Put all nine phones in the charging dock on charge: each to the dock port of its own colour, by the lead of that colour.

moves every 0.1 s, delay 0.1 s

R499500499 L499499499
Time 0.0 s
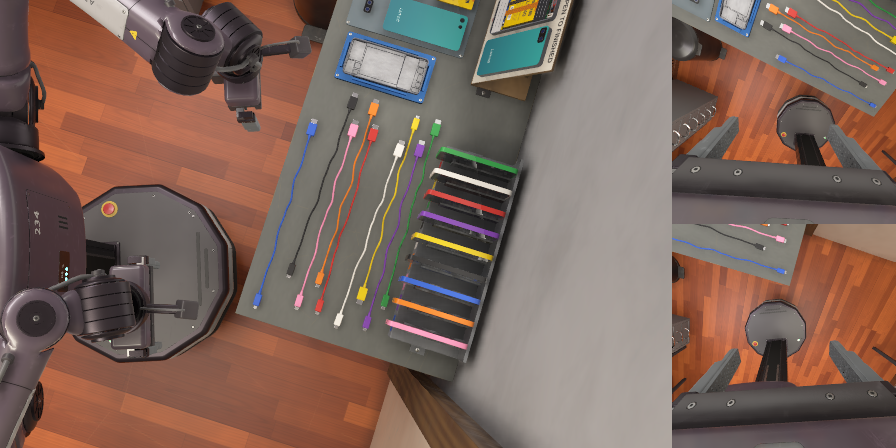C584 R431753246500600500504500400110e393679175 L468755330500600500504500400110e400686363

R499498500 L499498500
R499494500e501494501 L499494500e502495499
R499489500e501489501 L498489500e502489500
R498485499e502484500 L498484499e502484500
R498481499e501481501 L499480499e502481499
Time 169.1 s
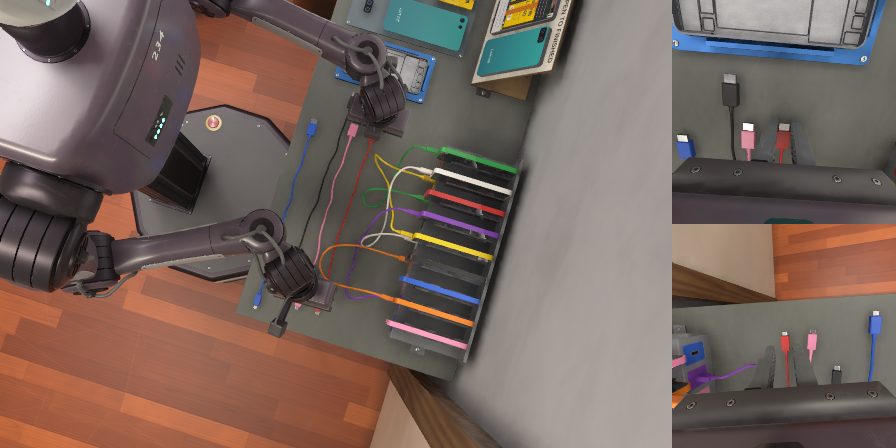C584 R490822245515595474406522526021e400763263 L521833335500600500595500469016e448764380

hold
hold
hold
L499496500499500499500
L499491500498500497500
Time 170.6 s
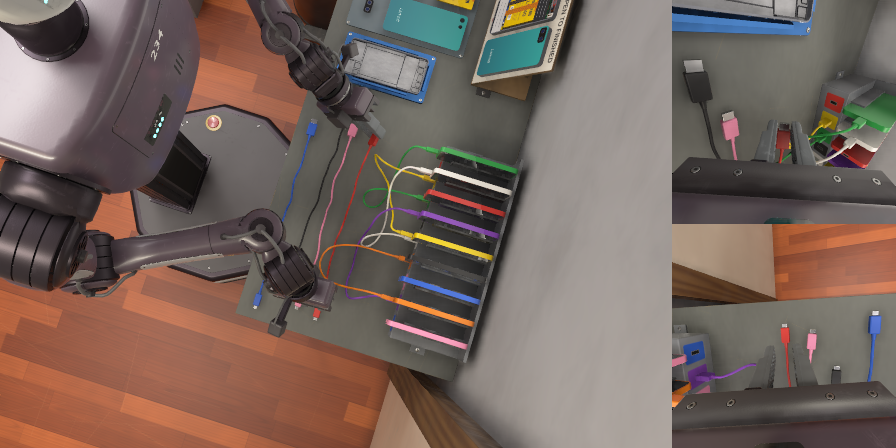C584 R490821245515595473406522526021e400763263 L522822329561568459565428476016e444748419

L496486494489505474500e491501497
L495485493489506474500e492504493
L494485492490506475500e494507490
L494485493491505477500e496509488
L494488494493504482500e498508489
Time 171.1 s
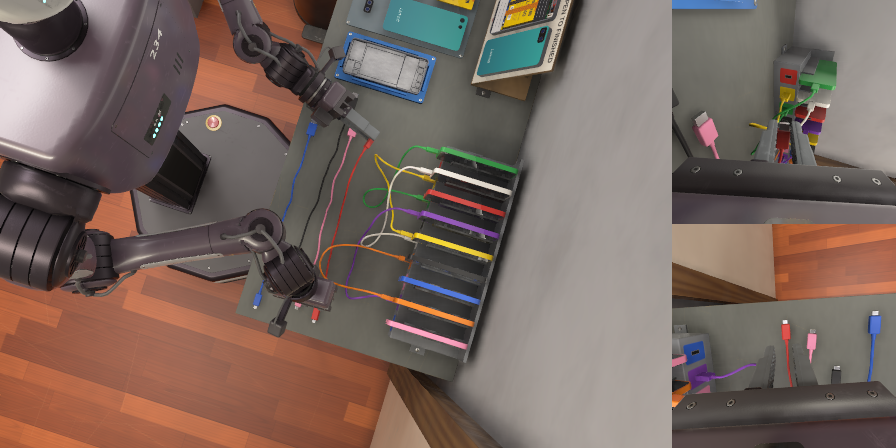C584 R490821245515595473406522526021e400763264 L520815326578524442522403489016e439748417

L496491496496503488500
L497495498
L498499499499500499500
L499500500
hold
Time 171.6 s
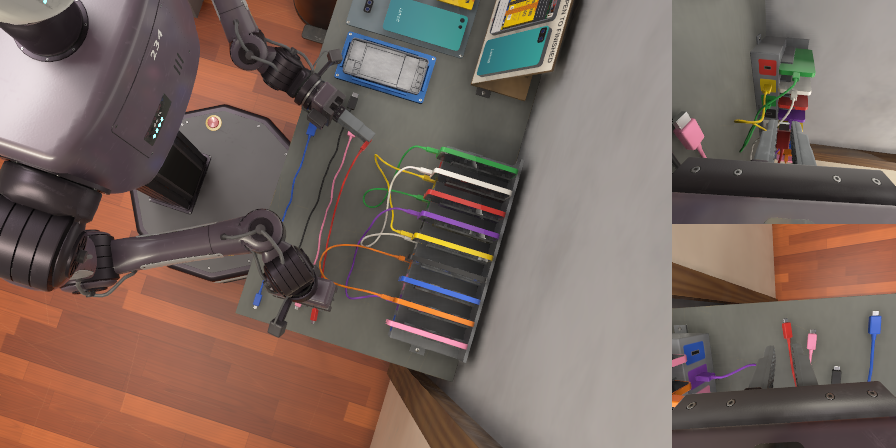C584 R490821245515595473406522526021e400763263 L518812324579509439507400494016e438751414

hold
hold
hold
hold
hold
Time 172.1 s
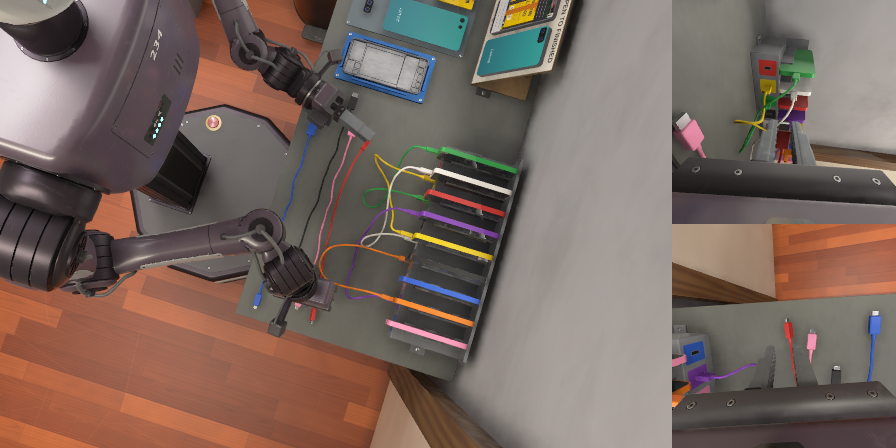C584 R490821245515595473406522526021e400763263 L518812324579509439507400494016e438751414

hold
hold
hold
hold
hold
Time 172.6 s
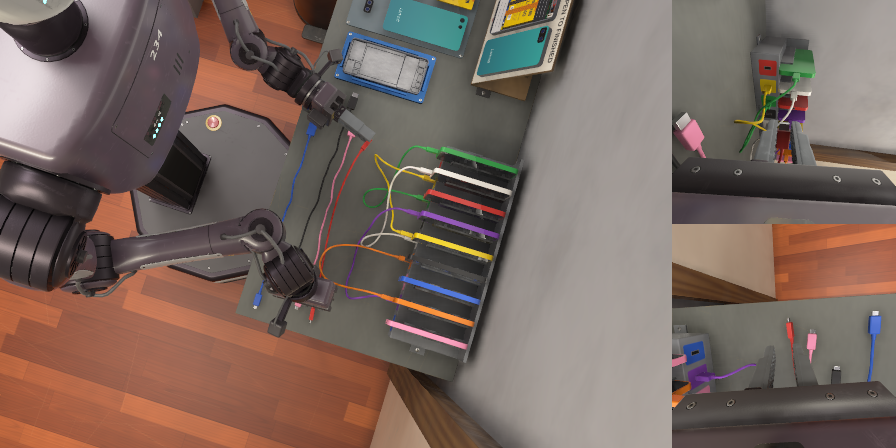C584 R490821245515595473406522526021e400763263 L518812324579509439507400494016e438751414

hold
hold
R498503498501499503500
R497507495502498507500
R496513491503498511500
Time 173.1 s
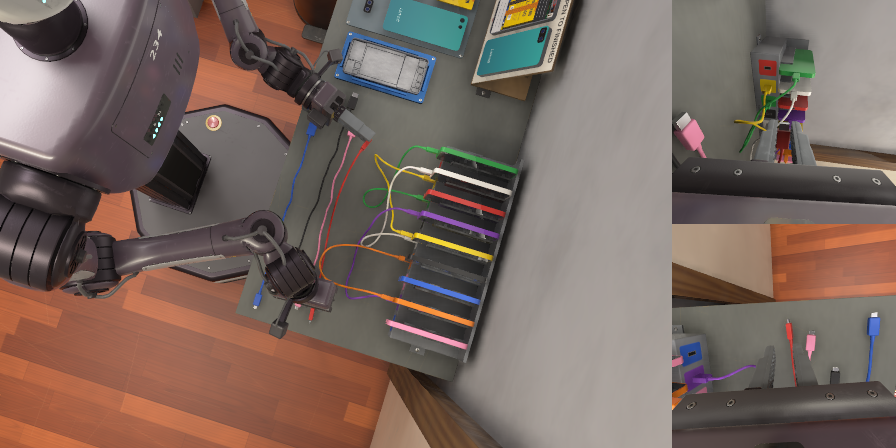C584 R489822245512596475405519525021e401763263 L518812324579509439507400494016e438751414

R495518490504497514500
R496518492503497511500
R497516495502498506500
R497511499
R498506500
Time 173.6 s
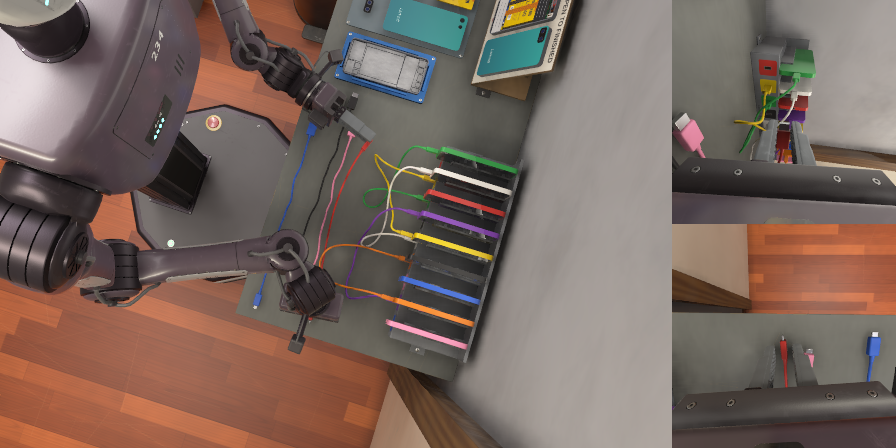C584 R488832240496598480402500521021e409764260 L518812324579509439507400494016e438751414

hold
R500500500500500500500
hold
R499500500500500500479
hold
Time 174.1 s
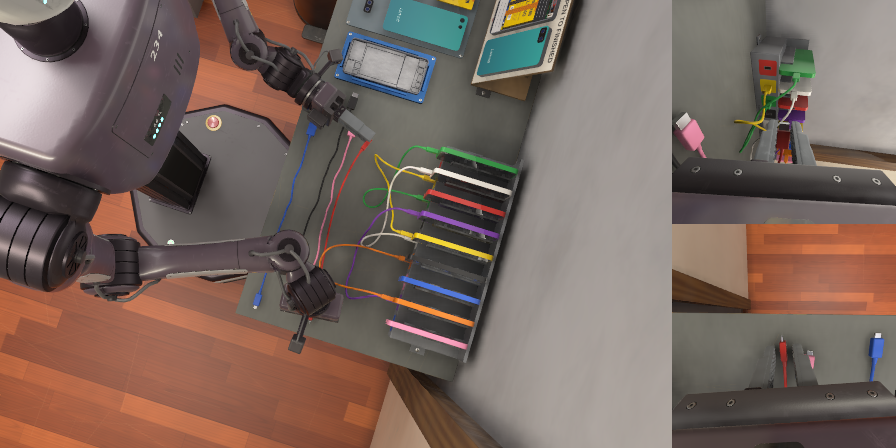C584 R488833241496598480402500521021e410764262 L518812324579509439507400494016e438751414

hold
hold
hold
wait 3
R499493500 L498499501
R497486500 L496499502
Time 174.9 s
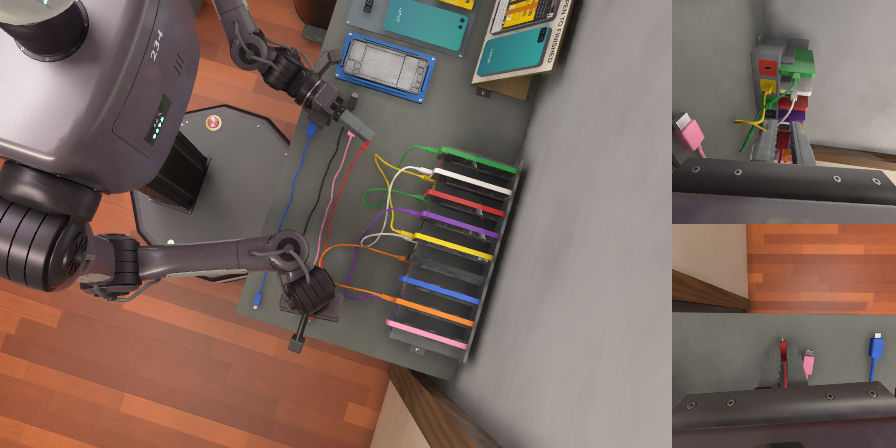C584 R487833241496598480402500521007e410764262 L518812324579509439507400494016e438751414

R490479501 L490502503503500503500
R483475505500499500500e486492458 L484505505507500508500
R482474515500494500500e487488454 L476509507511500515500
R485474527500489501500e496486457 L470511508514500519500
R497471537500483501500e510485461 L472503506514500518500
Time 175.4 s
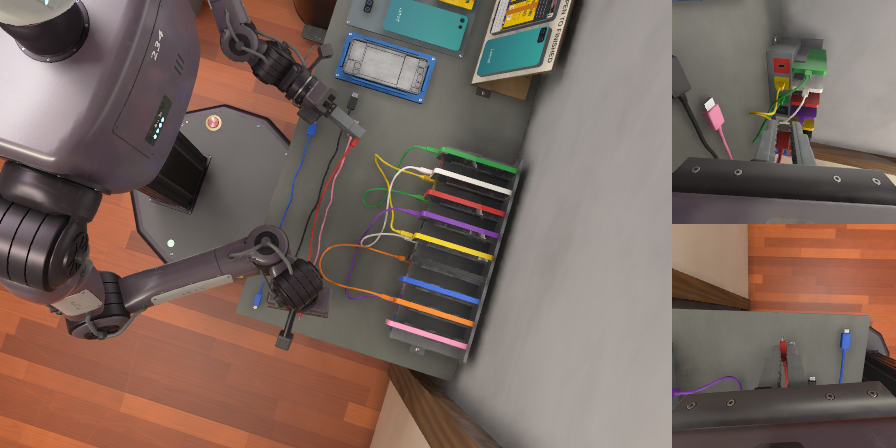C584 R482821244497598479401501517007e404760244 L512815327576525441520403485016e437746420

R508468541500479500500e522488469 L478491503512501515500
R515469541500477498500e527491480 L488475499507502509500
R520472540499476495500 L496464496503505503500
R526479536498477490500 L503469496501513501500
R532485532497478484500 L506479498501521500500
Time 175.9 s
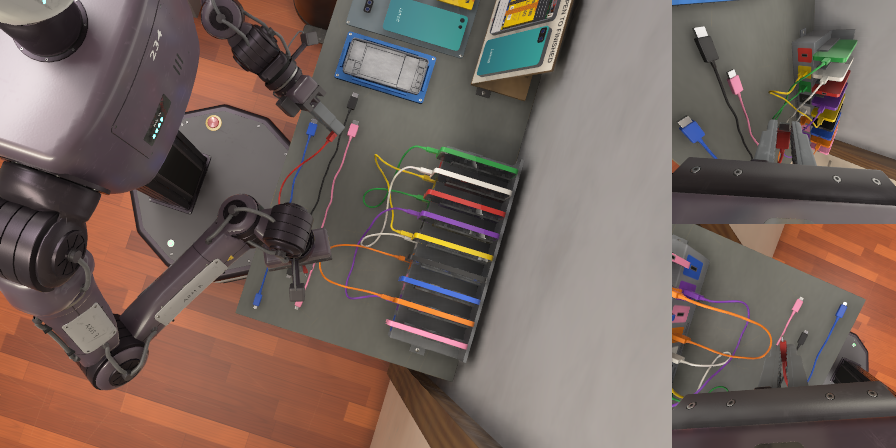C584 R487806265508597478402504478007e415754228 L502806327566552445539414466016e438736430

R536488530497477481500 L509487499501527500500
R537490528497477481500 L510492500501530501500
R536493527497477485500 L510494501502530501500
R535494528496477491500 L509493502502530501500
R531498528496478501500 L509493503502530501500
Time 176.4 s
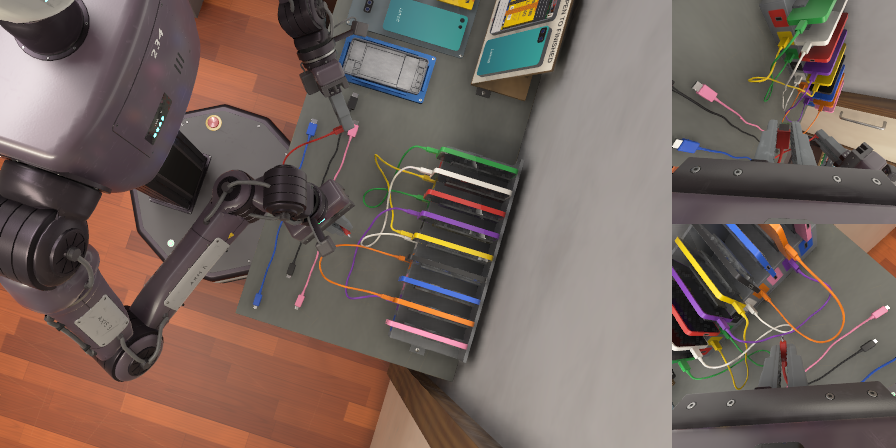C584 R507800281545588484426527439007e418756233 L507799327531554422518416449016e462720440

R529503527496478510500 L509493504502530501500
R528506526495478516500 L510493504501529501500
R526506525494478518500 L509493504501527501500
R524509521495481516500 L506494502501521501500
R521513515496485513500 L503495500501514501500
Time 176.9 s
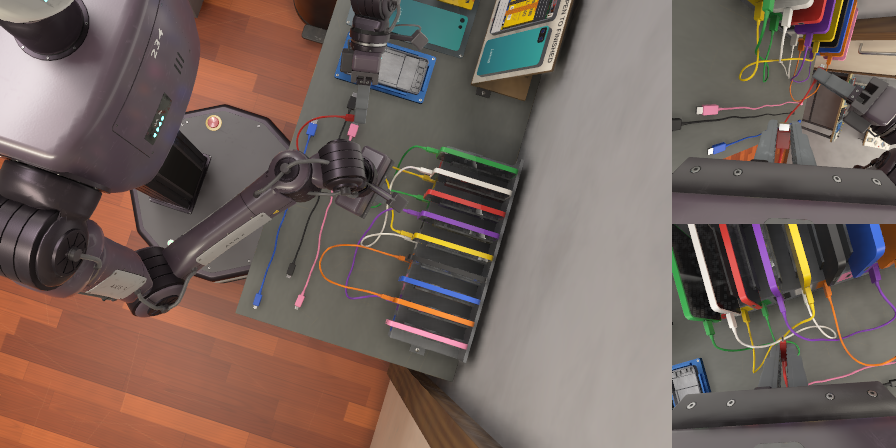C584 R524802296532595493455509411007e428762257 L513796330486557419489418444016e476721435

R517516507498491507500 L500497499500507500500
R514517500499496502500
R510513497500499500500 L497499498500501500500
R506506497
R503502498
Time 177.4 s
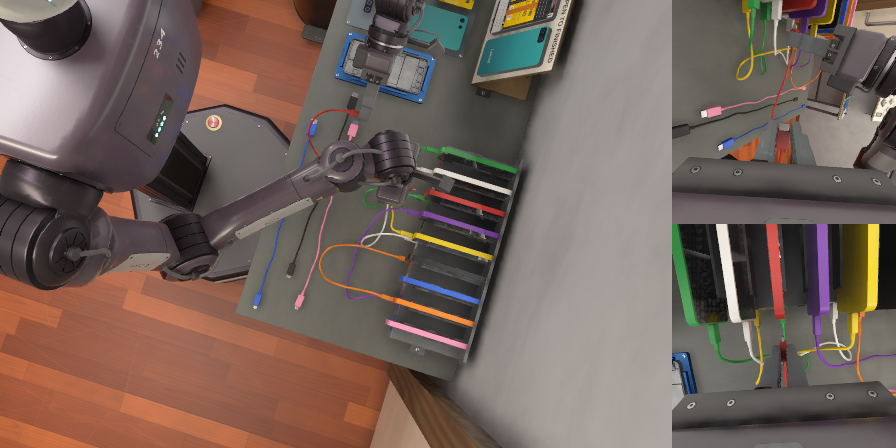C584 R534810300520598493469500405007e439759269 L514795330475557422482418445016e481723431

R501500498500500500500
R499499499
hold
L498499500
hold
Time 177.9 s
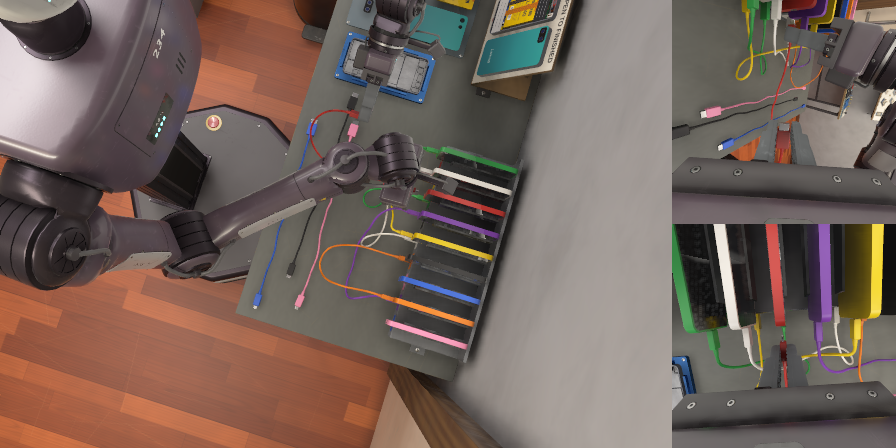C584 R535811300520598494469500405007e440759269 L514795330474557422482418445016e481724431

hold
R499499498
hold
hold
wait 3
Re503500495
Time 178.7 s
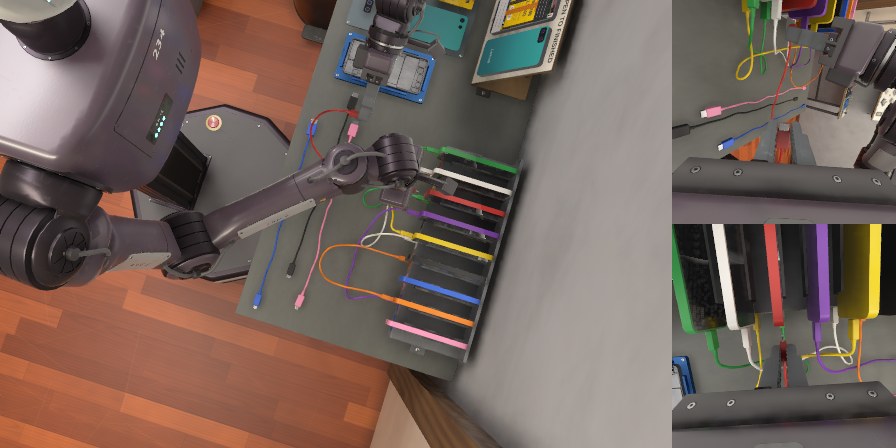C584 R535811299520598494469500405007e440759269 L514795330474557422482418445016e481723431

hold
hold
R501499499
R504499499e508496499
R508499498
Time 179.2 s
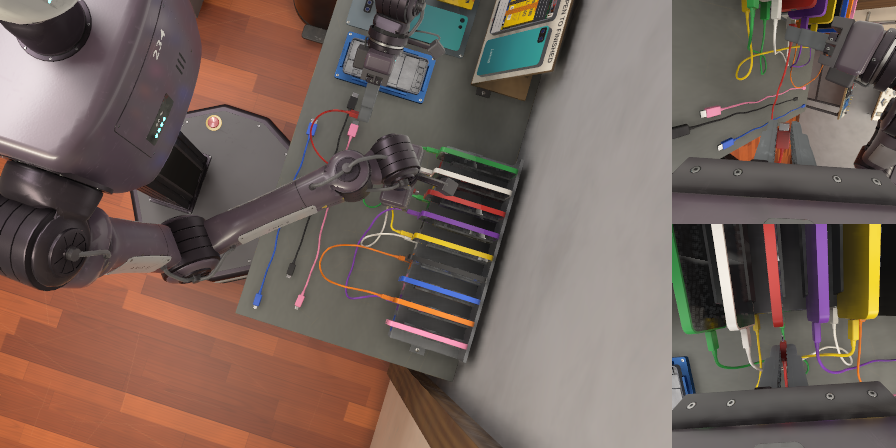C584 R535811299520598494469500405007e440759268 L514795330474557422482418445016e481724431

R510499495
R512499495
R512499495
R513498495
R512498495
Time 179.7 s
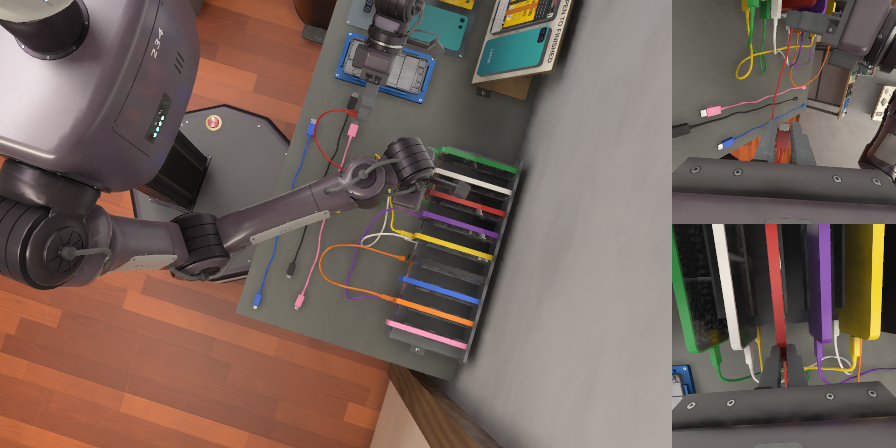C584 R540811298518598494470500405007e445756269 L513795330475557422482418445016e481723431

R513498495
hold
hold
R511498495
R507498496
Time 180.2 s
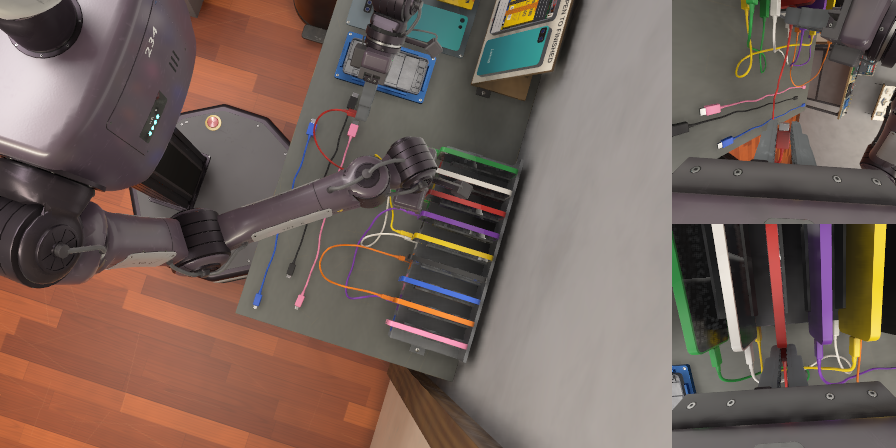C584 R540811298517598494470499405007e447755270 L513794330475557422482418446016e481724431

R504498497
R502498498
R500498498
hold
hold
